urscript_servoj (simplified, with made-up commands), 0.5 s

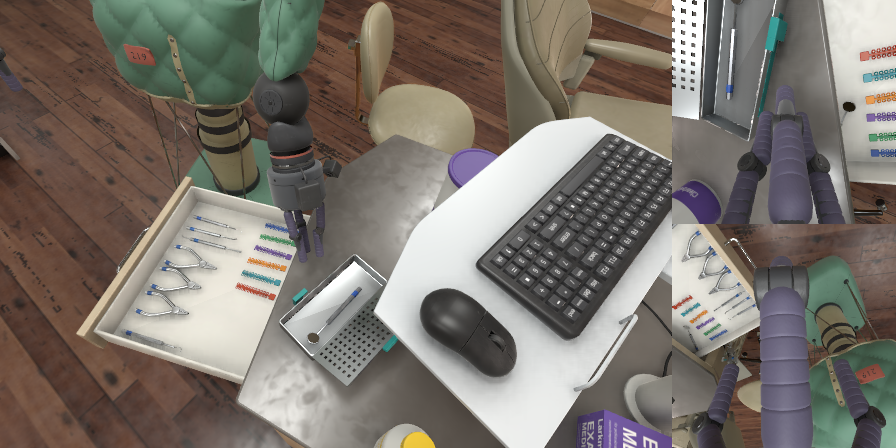R joints -24 32 16 84 -22 58 37, 532 11 972, 0 0 -100, 0 -100 0, 102. L joints 32 32 20 98 -129 19 98, 541 469 756, 42 27 -87, 21 -96 -20, 20. Torso joints 181. Camera 841 576 1290, -56 -12 -82, -25 97 3
right: servoj([-0.4200, 0.5595, 0.2746, 1.4687, -0.3780, 1.0187, 0.6476])
right: rq_move(0)
left: servoj([0.5502, 0.5628, 0.3486, 1.7082, -2.2509, 0.3240, 1.7114])
left: rq_move(205)
set_torso([0.181])

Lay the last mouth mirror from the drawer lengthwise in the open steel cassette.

left: servoj([0.3184, 0.7545, 0.2829, 1.7034, -1.6910, 0.7956, 1.4867])
left: rq_move(197)
